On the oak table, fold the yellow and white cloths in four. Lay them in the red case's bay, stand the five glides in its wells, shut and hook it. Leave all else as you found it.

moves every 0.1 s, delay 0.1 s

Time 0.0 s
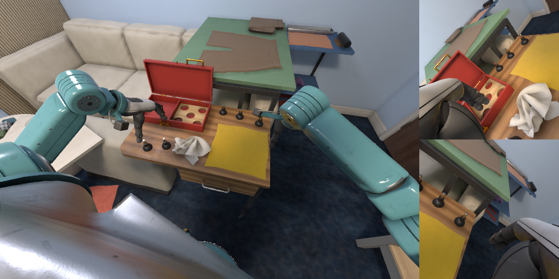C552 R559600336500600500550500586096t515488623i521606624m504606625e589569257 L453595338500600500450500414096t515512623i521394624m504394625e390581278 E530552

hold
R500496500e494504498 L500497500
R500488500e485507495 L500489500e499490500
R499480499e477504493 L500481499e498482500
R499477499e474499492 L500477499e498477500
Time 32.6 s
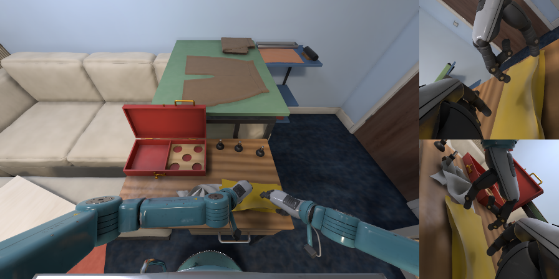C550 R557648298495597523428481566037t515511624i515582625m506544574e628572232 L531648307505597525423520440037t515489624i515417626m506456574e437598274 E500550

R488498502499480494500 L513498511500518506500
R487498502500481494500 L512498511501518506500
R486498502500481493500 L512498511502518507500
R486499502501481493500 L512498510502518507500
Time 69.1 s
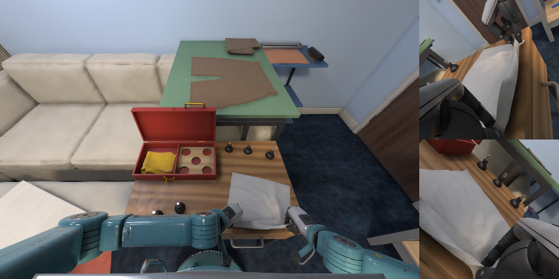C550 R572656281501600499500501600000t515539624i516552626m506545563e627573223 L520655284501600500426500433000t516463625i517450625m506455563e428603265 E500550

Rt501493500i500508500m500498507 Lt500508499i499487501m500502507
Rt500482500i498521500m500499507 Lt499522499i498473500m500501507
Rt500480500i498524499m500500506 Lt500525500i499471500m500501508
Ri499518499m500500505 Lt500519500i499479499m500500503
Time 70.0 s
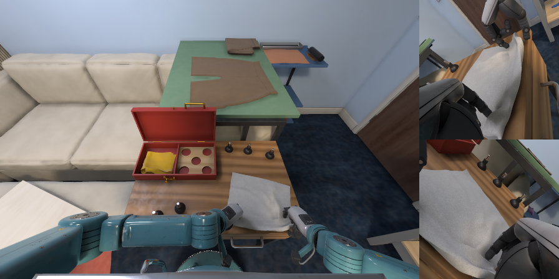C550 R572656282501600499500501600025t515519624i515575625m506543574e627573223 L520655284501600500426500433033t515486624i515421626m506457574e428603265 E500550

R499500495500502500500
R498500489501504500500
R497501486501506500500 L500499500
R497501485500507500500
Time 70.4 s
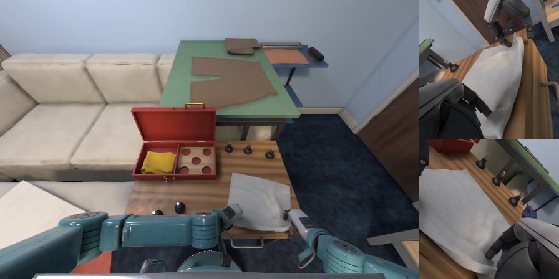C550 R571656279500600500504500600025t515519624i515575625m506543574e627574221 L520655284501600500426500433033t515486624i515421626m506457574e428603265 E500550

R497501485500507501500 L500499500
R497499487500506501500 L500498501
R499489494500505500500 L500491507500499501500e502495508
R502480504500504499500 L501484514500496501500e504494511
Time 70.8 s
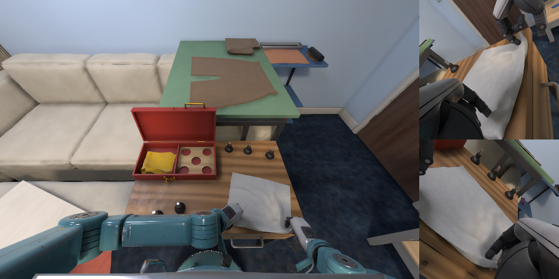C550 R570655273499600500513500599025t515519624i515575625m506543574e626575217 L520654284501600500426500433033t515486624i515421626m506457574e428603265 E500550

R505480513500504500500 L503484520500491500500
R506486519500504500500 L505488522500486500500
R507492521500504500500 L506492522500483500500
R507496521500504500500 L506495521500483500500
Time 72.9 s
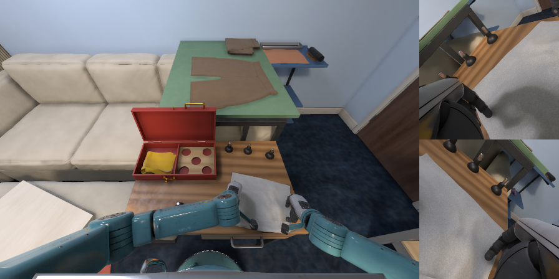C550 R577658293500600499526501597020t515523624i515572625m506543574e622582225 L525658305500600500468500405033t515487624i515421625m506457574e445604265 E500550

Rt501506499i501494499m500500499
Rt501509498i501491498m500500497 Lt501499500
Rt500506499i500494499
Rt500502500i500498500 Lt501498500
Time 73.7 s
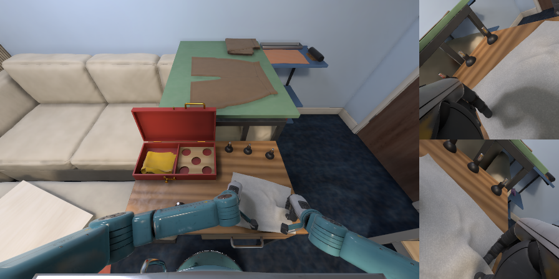C550 R577658293500600500526500597005t516533623i516562624m506543568e622582225 L525658305500600500468500405032t515486624i515421625m506457574e445604265 E500550

Rt501513496i502487496m500500497 Li500505500
Rt501511497 Lt500495500i500505500
Ri501493498m500500497 Li500505500
Rt501508498m500501498 Lt500495500i500506500
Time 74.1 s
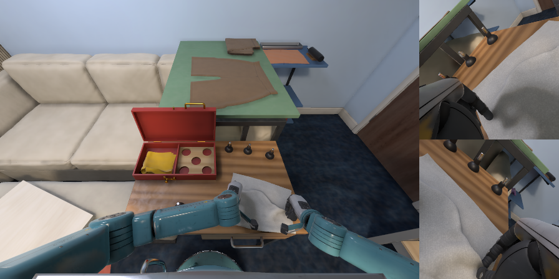C550 R577659293500600499526501597000t516540621i517555622m506544565e622582225 L525658305500600500468500405027t515483624i515426626m506457574e445604265 E500550

Rt501509497i501491497 Lt500495500i500506500
Rm500501499 Li500506500
Rt501510497i501490497 Lt500495500i500506500
L499504500t500495500i500506500
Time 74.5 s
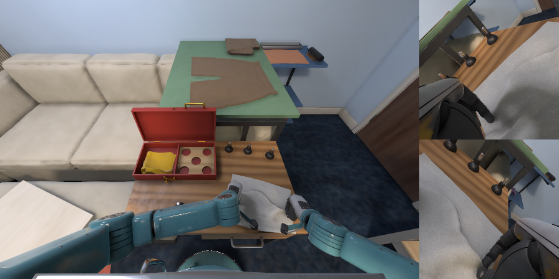C550 R577658293500600499526501597000t516541621i517555623m506545563e622582225 L525658305500600500468500405020t515480625i515432626m507457574e445604265 E500550

Lt500495500i500507500
Rt501511496i501489496 Lt501494500i501507500
Rt501512496 Lt501494500i501507500
Lt501494500i501508500
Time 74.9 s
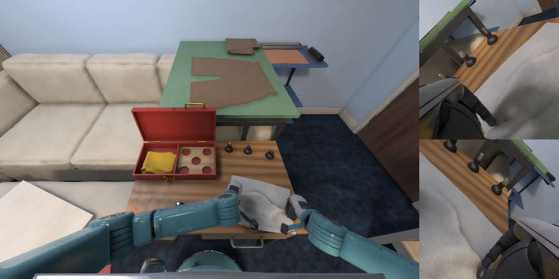C550 R577658293500600500526501597000t515541622i516555623m506545563e622582225 L525658305501600501468501405013t515475625i515438626m507457574e445604265 E500550

Ri502488496 Lt500494500i501508500
Lt500494500i501508499
Lt500494500i502509498
Rt501513495i502487495 Lt500494500i501508498
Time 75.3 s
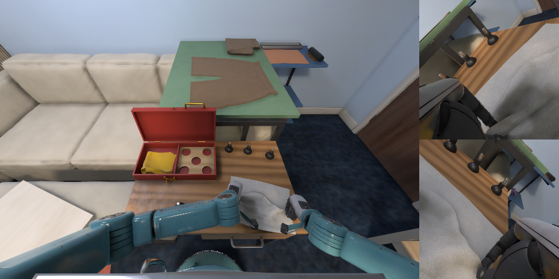C550 R577658293500600500526501597000t515541622i516555624m506545563e622582225 L525658305501600501468501405003t515469625i516446626m507457574e445604265 E500550

Rt502513495 Lt500493500
Lt500496499i500501499
Lt501490497i501506498m500500499
Lt502483494i503514494m500500497
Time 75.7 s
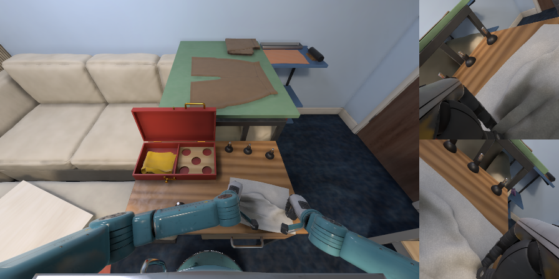C550 R577658293500600500526500597000t515540623i516555624m506545563e622582225 L525658305500600500468500405000t515466625i517450625m507457574e445604265 E500550

Lt503478492i504519491
Lm500500497
Lm500500497
R500498500 L499498500m500500497
R500488500500501500500 L500488500m500500497
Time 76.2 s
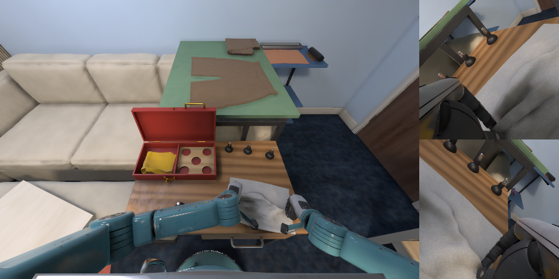C550 R577658293500600500526500597000t515540623i516555624m506545563e622582225 L525658305500600500468500405000t515465625i517451625m507456570e445604265 E500550

R499474501 L502474501m500500497
R498461502501500500500 L502461502m500500497
R498455507501498500500 L501455505500499500500m500500497e502492514
R497454517501496500500 L499454511501498500500m500500497e503489517
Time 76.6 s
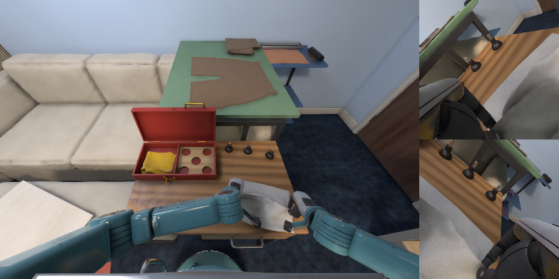C550 R576648293500600500526500597000t515541623i516555624m506545563e625578226 L525648305500600500468500405000t515465625i517451625m507456566e445603267 E500550

R496459528502494499500 L497459519502497500500m500499498
R495466538504492499500 L495467527503496499500m500499498
R494474544504490499500 L493475532504495499500
R494479548505489500500e495505526 L492480534505495499500m500499499
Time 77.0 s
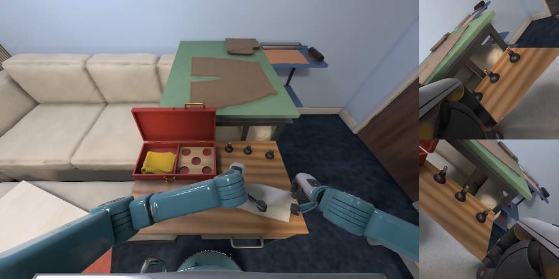C550 R575632304500600503518497598000t515541623i516555624m506545563e628573233 L524631313501600503472503404000t515465625i517451625m507456563e446599273 E500550

R495482549505489500500e494505527 L491483535505495499500
R495484548505489500500e492505526 L491484534505495499500
R495485544505490500500 L492485531504495499500
R495487537504491500500 L494487526504496500500
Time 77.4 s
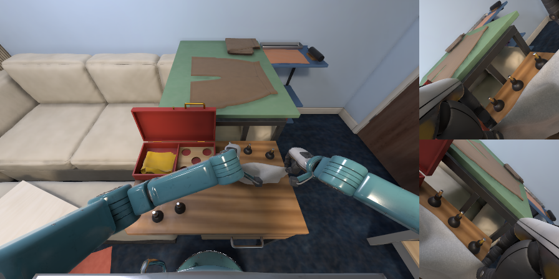C550 R572624324500600510502490600000t515541623i516555624m506545563e625576244 L521623327502599510479510403000t515465625i517451625m507455562e446595278 E500550

R497490526503494500500 L496491519503497500500
R499495513502497500500 L498496510
hold
R500500500
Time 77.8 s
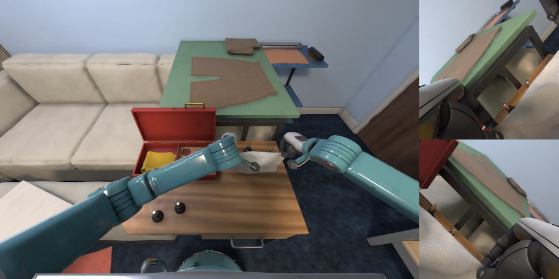C550 R571619335499599514493486599000t516541622i516555624m506545563e623577250 L519620335502599513483514402000t515465625i517451625m507455562e446592281 E500550

hold
hold
hold
hold
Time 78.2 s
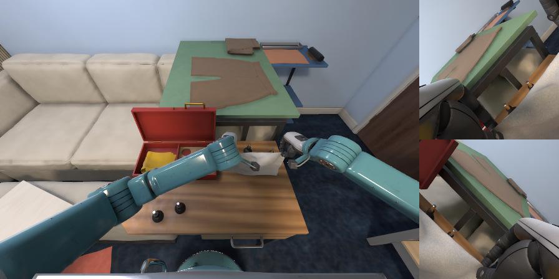C550 R571619335499599514493486599000t516541622i516555624m506545563e623577250 L519620335502599514483514402000t515465625i517451625m507455562e446592281 E500550

hold
hold
hold
hold
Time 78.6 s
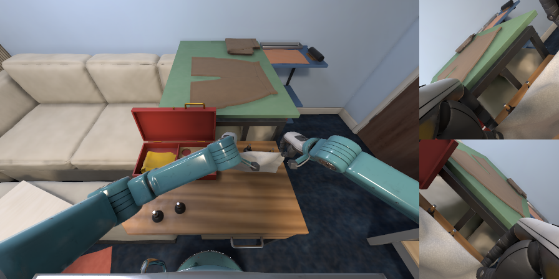C550 R571619335499599514493486599000t516541622i516555624m506545563e623577250 L519620335502599514483514402000t515465625i517451625m507455562e446592281 E500550

hold
hold
hold
hold
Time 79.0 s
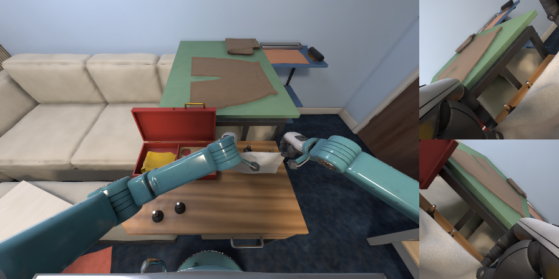C550 R571620335499599514493486599000t516541622i516555624m506545563e623577250 L519620335502599514483514402000t515465625i517451625m507455562e446592281 E500550

hold
hold
hold
hold
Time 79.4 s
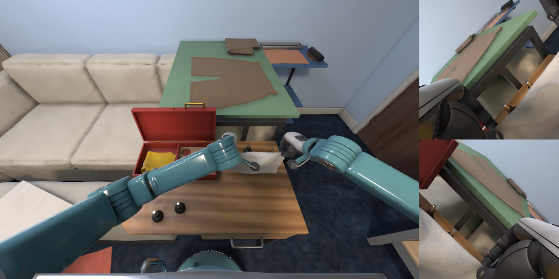C550 R571620335499599514493486599000t516541622i516555624m506545563e623577250 L519620335502599514483514402000t515465625i517451625m507455562e446592281 E500550

hold
hold
hold
hold
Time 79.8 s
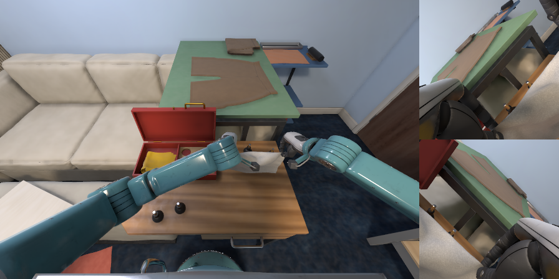C550 R571620335499599514493486599000t516541622i516555624m506545563e623577250 L519620335502599514483514402000t515465625i517451625m507455562e446592281 E500550

hold
hold
hold
R500512497501500500500 L500512497
R500524493502500500500 L500524493502500499500e495508492
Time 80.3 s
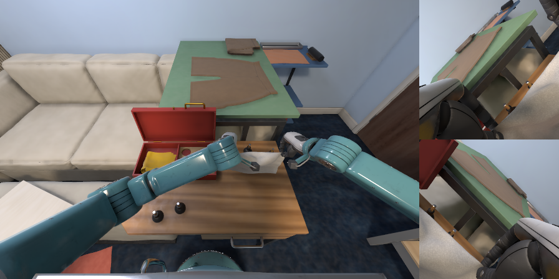C550 R571620335499599514493486599000t516541622i516555624m506545563e623577250 L519620335502599514483514402000t515465625i517451625m507455562e446592281 E500550

R499532487503499501500 L500532486503500499500e492513487
R499532481504499501500 L500532480504500499500e492515482
R501528473505500500500 L500527471506500499500e492516478
R501522466507500500500t501513495 L500521465507500499500e491516477
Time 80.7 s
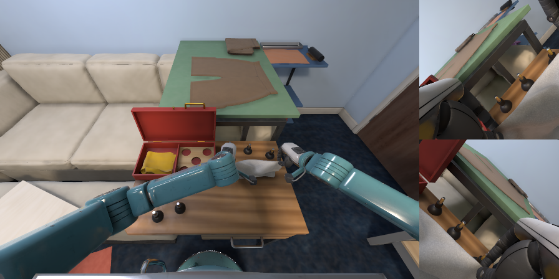C550 R571631331498598518493482598000t516541622i516555624m506545563e622580243 L519631330503598517483518403000t515465625i517451625m507455562e444597276 E500550

R500519463507500500500 L501519462506500498500e492515476
R500519463506500501500 L500519463506500499500e494514476
R500520464506500501500 L500520464506500499500e495513477
R500522464505500500500 L500521465505500499500e496512477
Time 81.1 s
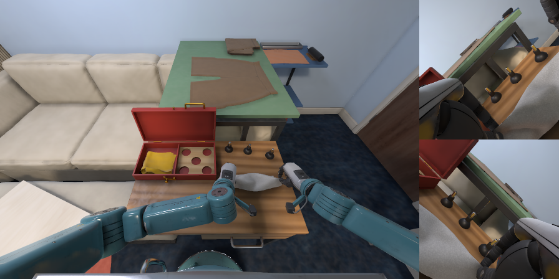C550 R571639317498596527493473596000t516541622i516555624m506545563e623581229 L519640316505596527484527405000t515465625i517451625m507455562e440603266 E500550

R499522465505500500500 L500522465504500499500e498510477
R500522466505500500500 L500522465505500499500e499509478
R501522467505501500500 L500522467505500499500
R501521470505501500500 L500521471505500500500
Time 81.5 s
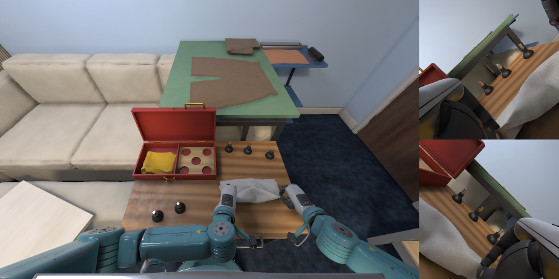C550 R571648302497594534493466594000t515541622i516555624m506545563e619582213 L519648302506594534484534407000t515464625i517451625m507455562e439608257 E500550

R500519476505500500500e479507468 L500518477504500500500
R500515483504500500500e482505476 L501514482504500499500
R500508491e488503487 L500508490
L500503497
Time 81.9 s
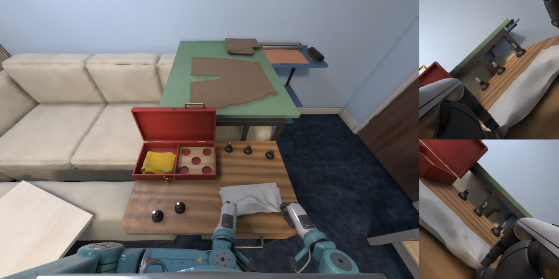C550 R571656292497591540494460591000t515541622i516555624m506545563e611585199 L519655292507592540485540410000t515464625i517451625m507455562e439610250 E500550

hold
hold
hold
hold
hold
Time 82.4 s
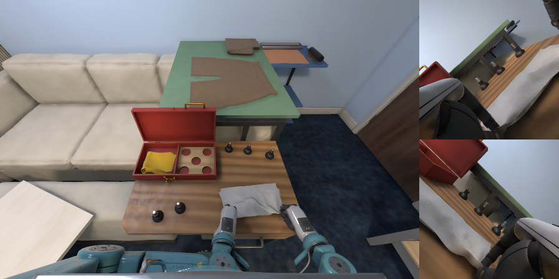C550 R571657291497591541494459591000t515541622i516555624m506545563e610586198 L519656291507591540485541410000t515464625i517450625m507455562e439610249 E500550

L500500500
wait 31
Rt501510496i502489495m500500501 Lt502482494i503516493m500500501
Rt500496500i500502499m500499504 Lt501497498i500498499m500501505
Rt500478502i499519501m500499509 Lt500516500i498477501m500502508
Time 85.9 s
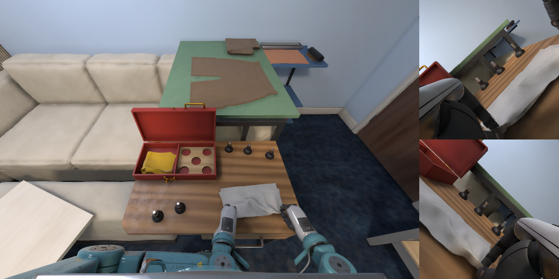C550 R571657291497591541494459591000t516541622i516556624m506545563e610586198 L519657291507591540485541410000t515464625i517450625m507455563e439610249 E500550

Rt500470502i499526501m500499506 Lt500524500i498472501m500503509
Rt500473502i499524502m500500504 Lt500526500i498469500m500501507
Rt500481500m500500502 Lt500520500i499483499
Rt500483500i500504500m500500504 Lt500518500
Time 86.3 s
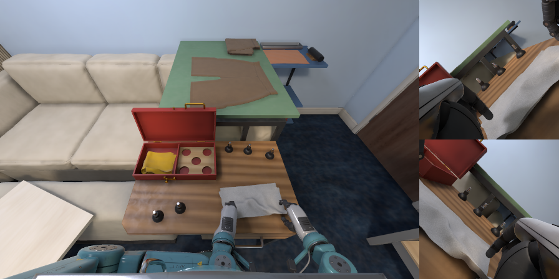C550 R571656292497591541494459591024t516523624i515580626m506544570e610585198 L520656291508591541485541410024t515479624i515421626m507457573e439610249 E500550

Rt499482500m500500504 Lt500517500i500499500
Rt499481501 Lt501518500
Rt499481501 Lt501518500
Rt499480500 Lt501518500
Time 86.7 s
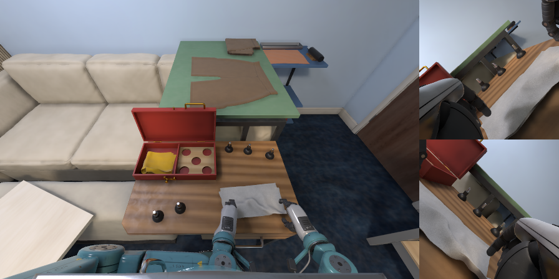C550 R571655292497591541494459591030t516518623i515582625m506544574e611585199 L520655291508591540485541410032t515484623i515418625m507457574e440610249 E500550

Rt499480500 Lt500518500
Rt499480500
Rt499480500 Lt500518500
R500503497499499499500t499479499 L500502498
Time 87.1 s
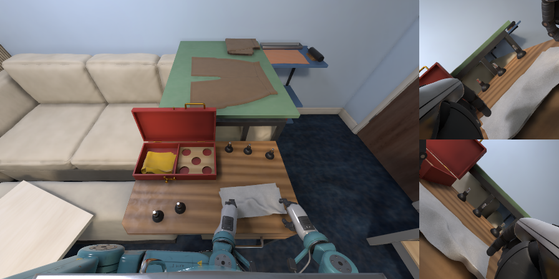C550 R571655292497591541494459591033t515515624i515582625m506544574e611585199 L520655292508591540485541410034t515487624i515418625m507457574e440610249 E500550

R499496498499497499500t499479499 L501495500499502502500t500518500
R497490499498493499500t499480499 L503490502498506503500
R493489500498487498500t499488499 L506489507498510503500t500509499
R490490502497484496500t500506501 L509490510497513504500t500492500
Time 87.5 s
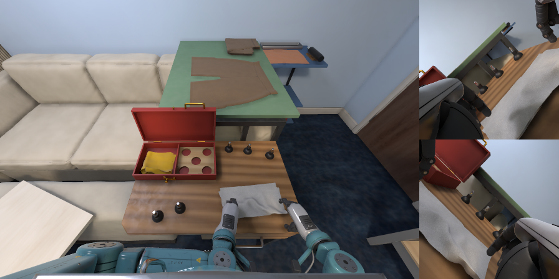C550 R570652292495592539487461591053t515495623i515582625m506544574e614582201 L521652292507592538479539410051t515503624i515418625m507457574e438610251 E500550

R489494502496482496500t501515501 L510493511497514505500t500486501e496492524
R489496502496481495500t501516501 L510496511497515505500
R489497502496481495500 L510498511497516506500t500492500
R489497502496481495500 L510498511497516506500
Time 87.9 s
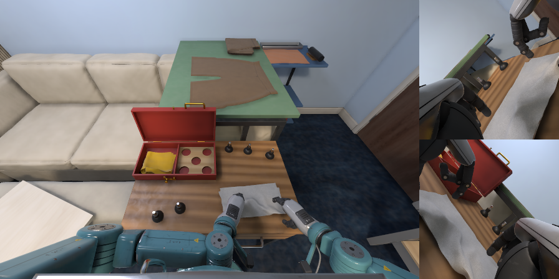C550 R565650292492594532461468586040t515508625i515582625m506544574e624575212 L525650296508594532458533415039t516491625i515418625m507457574e437607259 E500550

R489498502497481495500 L510498511497515506500
R489499502497482495500 L510498511497515506500
R489499501497482494500 L511498511498515506500
R489498501498481494500 L511498510498515506500
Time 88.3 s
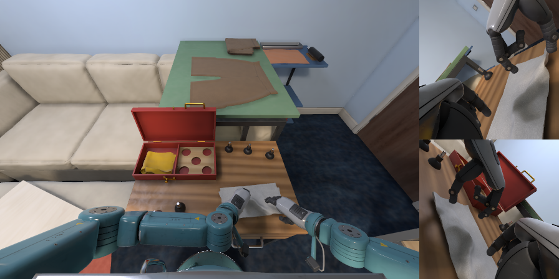C550 R560649292492596526437475574037t515511625i515582625m506544574e629570226 L529649300506596527438525426036t516489624i515418625m507457574e437602268 E500550

R489498501499481494500 L510498510499515506500e504483524
R490498501499481495500 L510498510499516506500
R490498502499481494500 L510498510500516506500
R489498502500481494500 L510498510500515506500
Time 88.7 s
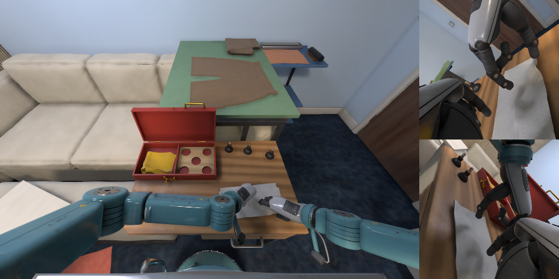C550 R556648292494597522418482554037t515511625i515582625m506544574e631566238 L533648304503597525421517441036t516489624i515418625m507457574e439596278 E500550

R488498501500481494500 L510499510500515506500
R489498501500482494500 L511499510500516506500
R489498501501482494500 L510499510501516506500
R488499501501481494500 L510499509501516506500
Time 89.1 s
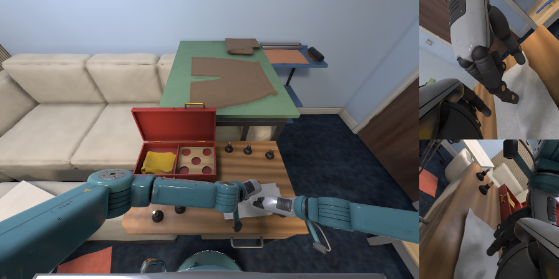C550 R551647293497597522404491528037t515511625i515582625m506544574e629562252 L538648309499597526407509464036t516489624i515418625m507457574e445587287 E500550

R488500501502481495500 L510500509502515506500
R489502501502482495500 L510502509502515505500
R490506500502483495500 L509505509502514505500e514488507
R492511500502486496500 L507510507502511504500e512498500
